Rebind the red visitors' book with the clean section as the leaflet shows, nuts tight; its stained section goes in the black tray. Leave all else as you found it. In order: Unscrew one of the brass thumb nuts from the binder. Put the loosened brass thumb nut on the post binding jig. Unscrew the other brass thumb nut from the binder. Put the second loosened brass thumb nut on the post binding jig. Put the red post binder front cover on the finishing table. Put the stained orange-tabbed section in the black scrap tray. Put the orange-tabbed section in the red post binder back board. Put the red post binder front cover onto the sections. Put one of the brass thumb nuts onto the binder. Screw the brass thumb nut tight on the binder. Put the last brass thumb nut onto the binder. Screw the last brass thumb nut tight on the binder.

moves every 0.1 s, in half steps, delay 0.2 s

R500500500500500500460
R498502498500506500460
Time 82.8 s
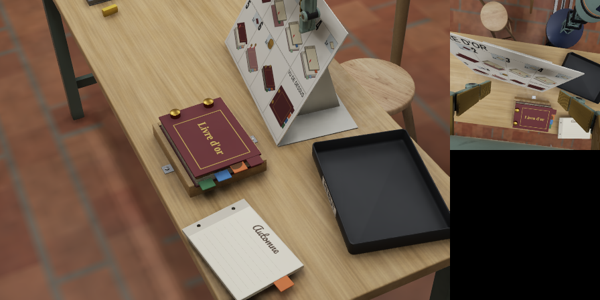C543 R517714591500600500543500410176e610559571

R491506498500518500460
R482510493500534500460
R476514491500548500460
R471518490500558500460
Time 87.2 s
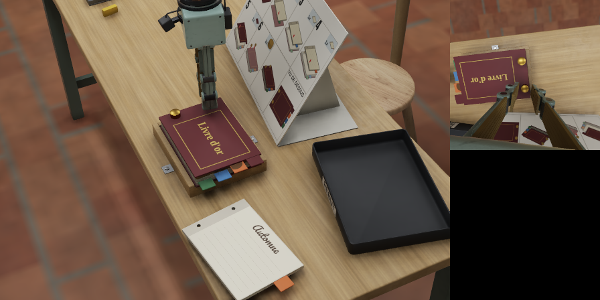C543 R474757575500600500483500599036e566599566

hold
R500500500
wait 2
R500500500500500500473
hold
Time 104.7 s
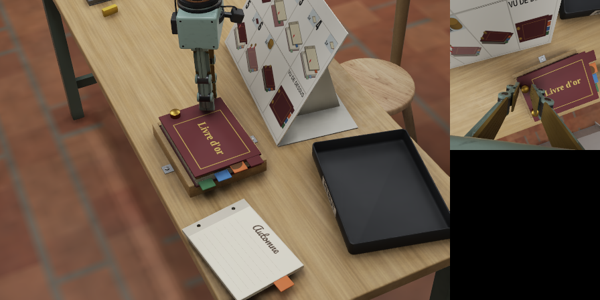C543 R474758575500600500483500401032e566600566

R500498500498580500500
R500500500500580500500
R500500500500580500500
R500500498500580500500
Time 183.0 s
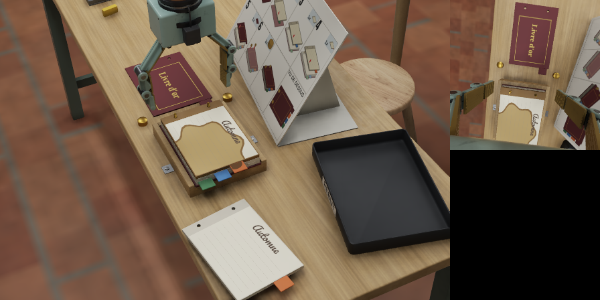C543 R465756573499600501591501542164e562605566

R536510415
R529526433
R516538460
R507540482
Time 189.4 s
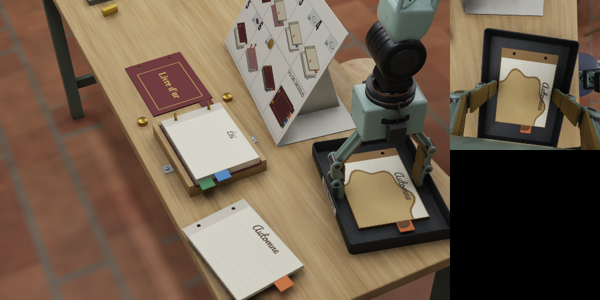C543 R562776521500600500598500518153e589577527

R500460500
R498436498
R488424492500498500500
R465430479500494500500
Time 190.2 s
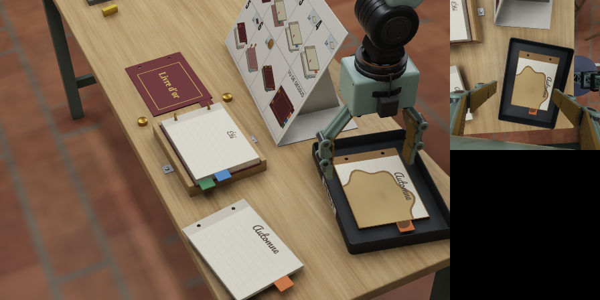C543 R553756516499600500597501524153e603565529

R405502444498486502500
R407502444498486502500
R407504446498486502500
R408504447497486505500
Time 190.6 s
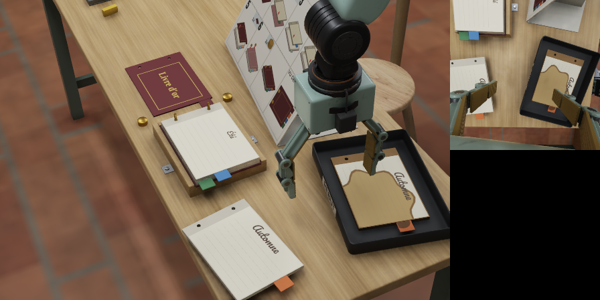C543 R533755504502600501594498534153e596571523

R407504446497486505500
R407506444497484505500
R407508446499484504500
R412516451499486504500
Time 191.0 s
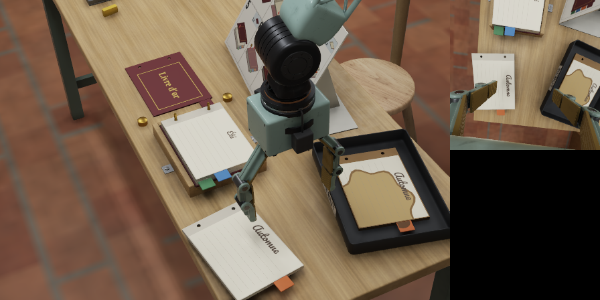C543 R515755493502600501590498543153e587581517

R421526455497488505500
R442538467497492505500
R465540479497496507500
R483534489497498507500
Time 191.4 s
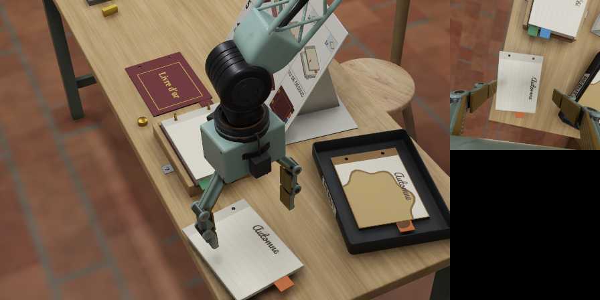C543 R495759482503600501585497553153e577594511

R495524497
hold
hold
hold
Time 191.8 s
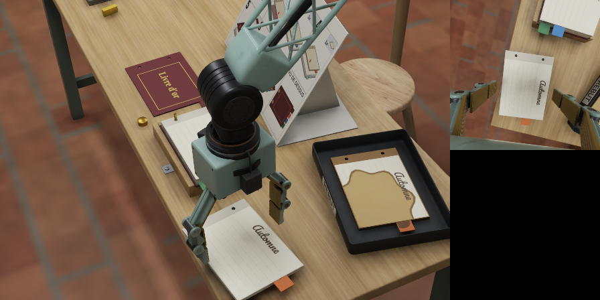C543 R492765480501600501584499554153e573600508

hold
hold
R500512500500500500508
R502524500498500500500
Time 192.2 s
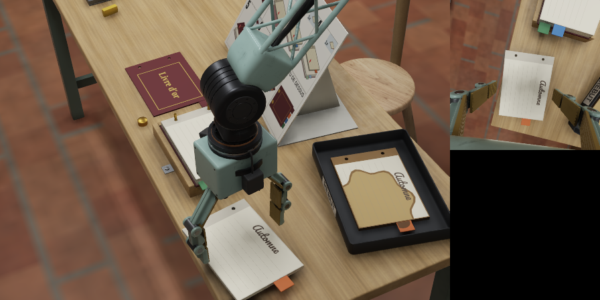C543 R492765480500600500584500554153e573600509

R502530500
R500524500
R500518500
R500512500
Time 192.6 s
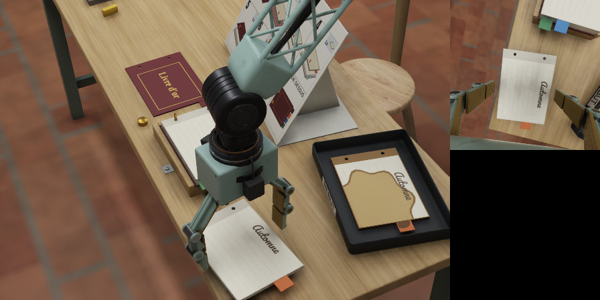C543 R492770480500600499584500554161e571602508

hold
R500502500
hold
hold
R500500500500500500471
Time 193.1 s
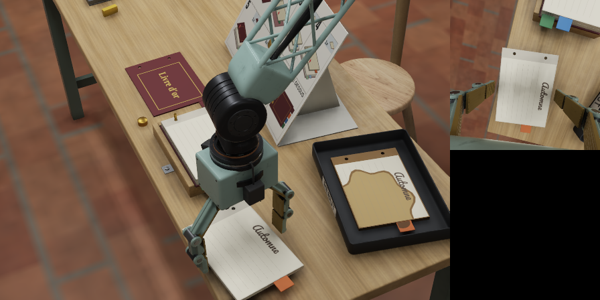C543 R492772480500600499584501554161e570603508

hold
hold
hold
hold
hold
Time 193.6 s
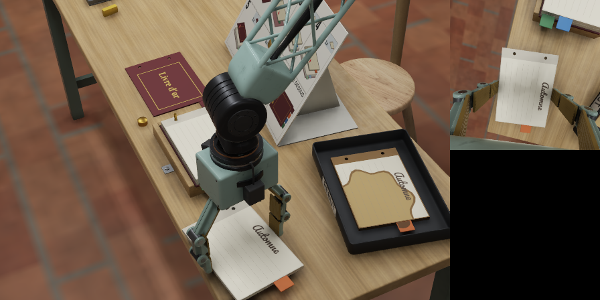C543 R492772480500600499584501554144e570603508

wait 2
R500482500
R499460504
R495434524500502500500
R489422545
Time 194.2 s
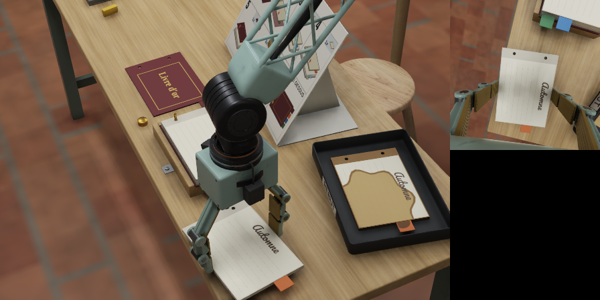C543 R492771480500600499584501554143e571603508

R485428568500504498500
R480440582500504498500
R478450590502506498500
R478456594502506500500
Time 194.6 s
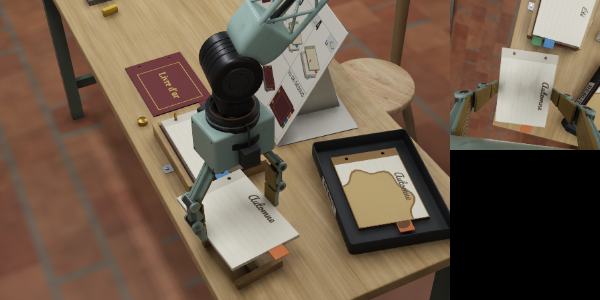C543 R490756489499600499585501553143e576593516

R475466597502504500500
R475474599502504500500
R473484599502506500500
R476494601504506499500
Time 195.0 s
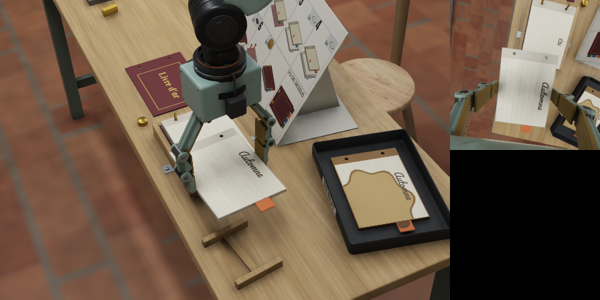C543 R486747506499600498587501550143e576589529

R476508601504506501500
R475518599502506502500
R478528592502506502500
R480538582
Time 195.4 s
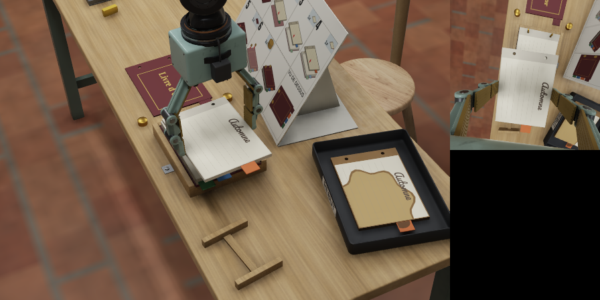C543 R480745531500600499589500546143e573590541

R485544558
R490542533502502502500
R497532513
R500520502
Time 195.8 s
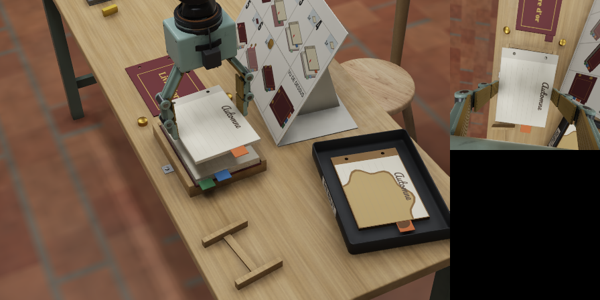C543 R476752547501600499590500544143e568596551

R502508498
hold
hold
hold
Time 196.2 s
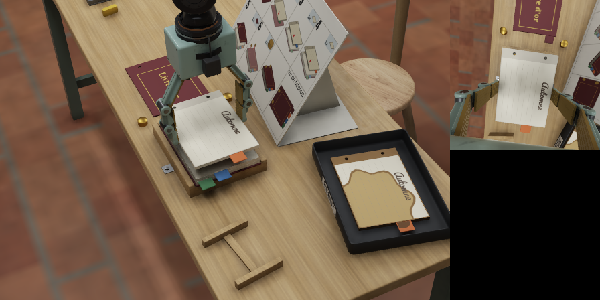C543 R475758550500600500590500543143e566599552

R500502500
R500506500
R500510500
R500510500
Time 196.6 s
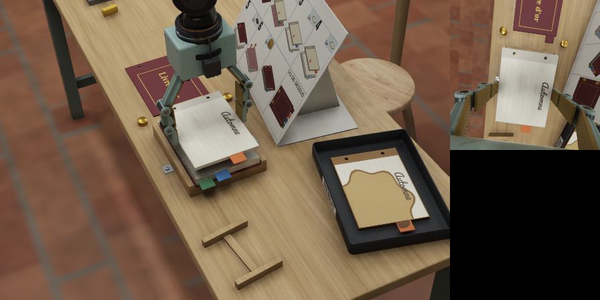C543 R475759550500600500590500543143e566599551

R500510500500500502500
R500510500
R500510500
R500510500
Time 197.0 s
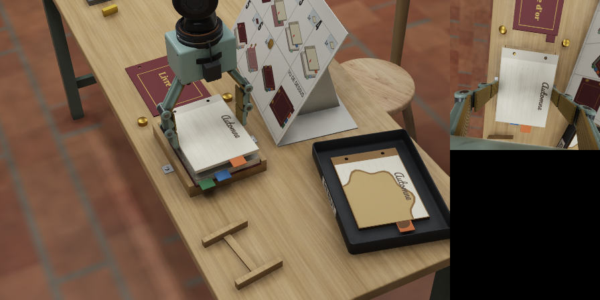C543 R475761550500600500590501543143e565600551

R500510500
R500510500
R500510500
hold
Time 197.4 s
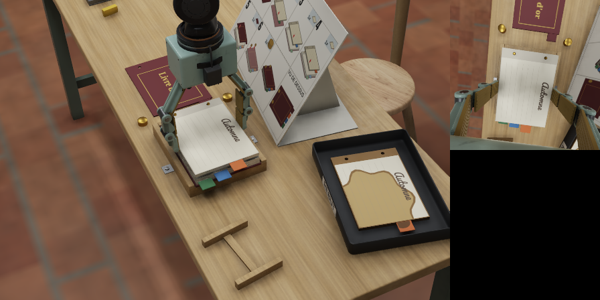C543 R475764550499600500590501543143e564601551

hold
hold
R502500500
R502502500500500500523
hold
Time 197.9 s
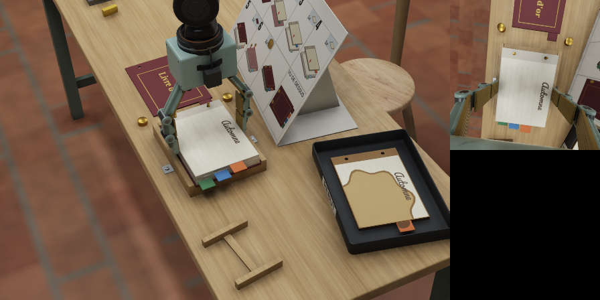C543 R475765550499600500590501543143e564602551

hold
hold
R500496500
R500482500
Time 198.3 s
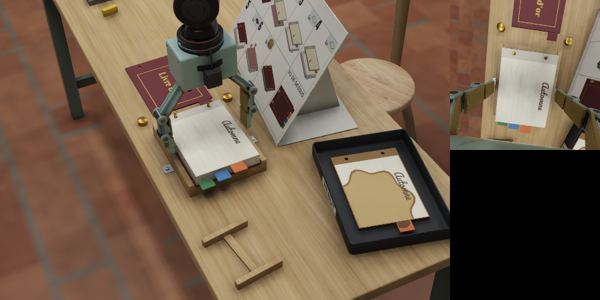C543 R475765550500600500590501543167e563602552

R498464502
R493452516
R486454533
R473470559
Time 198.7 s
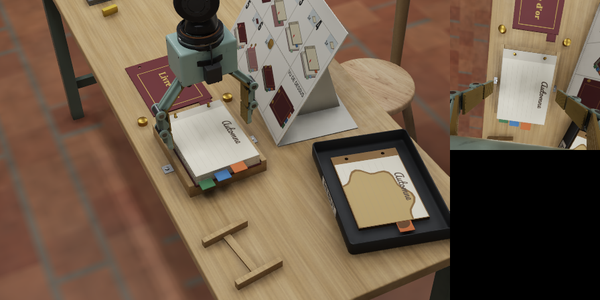C543 R475761550499600500590501543167e565600552

R463486579
R460504594
R460512594
R460516594
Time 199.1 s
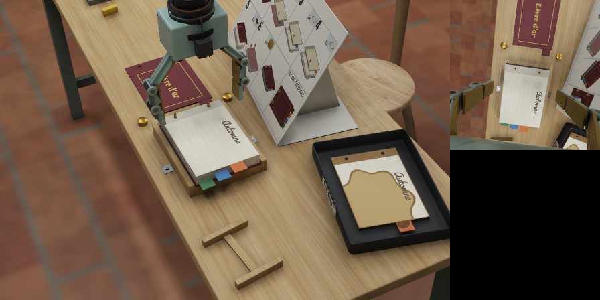C543 R469754562499600500590501543167e565600558

R460516594
R460514594502500502500
R460516592
R460518592
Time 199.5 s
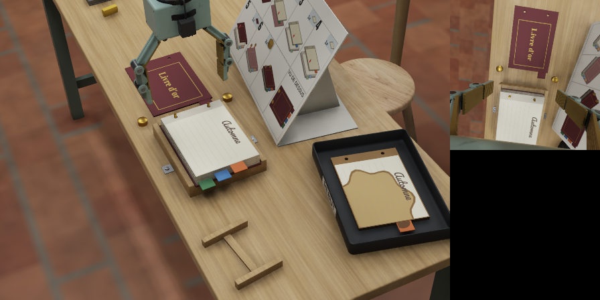C543 R462756580501600499590500543167e560609571

R460520592
R464528585
R468536574
R477542550
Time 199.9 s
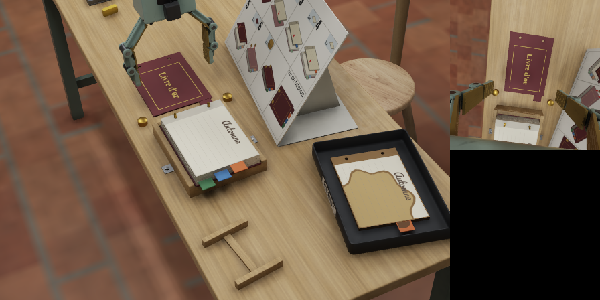C543 R452759603501600499590499543167e554622582

R487542527
R494532511
R498520502
R500510498
